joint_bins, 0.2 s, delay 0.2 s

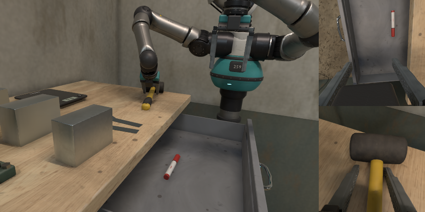R joints -37 120 6 120 112 -92 17, 155 -369 916, -67 -20 -71, -28 96 -1, 50. L joints 98 8 -67 80 94 -115 74, 400 -31 1090, 0 0 -100, 0 -100 0, 80. Torso joints 207. Camera 1055 -11 1151, -90 -31 -30, -34 94 6

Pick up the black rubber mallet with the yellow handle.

128 128 128 128 128 128 128 37 128 128 128 128 128 128 128 255 128
